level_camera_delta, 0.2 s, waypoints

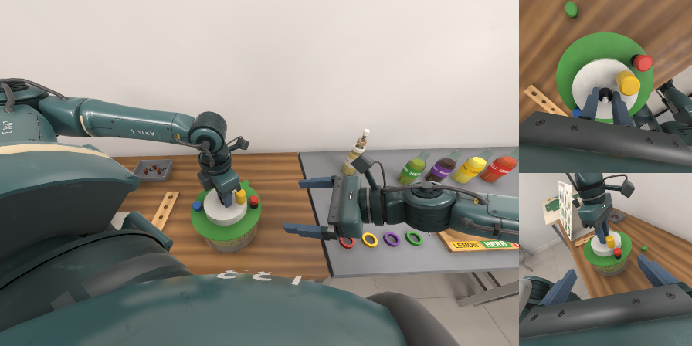R 83 343 242, -83 45 33, 37 -1 93, 110. L -92 420 314, 1 100 0, 60 0 -80, 24. Base. Head 34 46. Camera 1413, 0 72 70, 100 0 0

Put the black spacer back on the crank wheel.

R500500500 L500500500500500500517 B500500500
